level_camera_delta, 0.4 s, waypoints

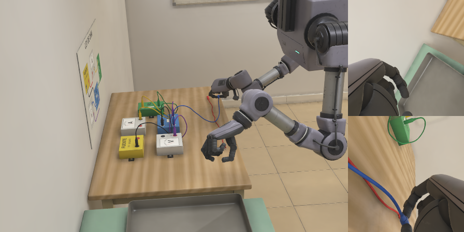R 176 874 2070, 2 77 63, -96 -16 23, 0, tips 14 35 108, 22 56 110, 5 44 65, -12 41 57, -27 38 53. L 94 710 1163, -14 90 -41, 99 12 -8, 10, tips 15 -29 108, 22 -64 110, 5 -43 74, -11 -40 66, -27 -38 59. Base. Camera 918, -2 42 91, 100 6 0

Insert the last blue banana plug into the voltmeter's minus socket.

R455459405460481485500t501508496i499491494m500501498r500501499l500500499 L500499500500500500501t500501500i500500499m500501500r500500500l500500500 B500500500
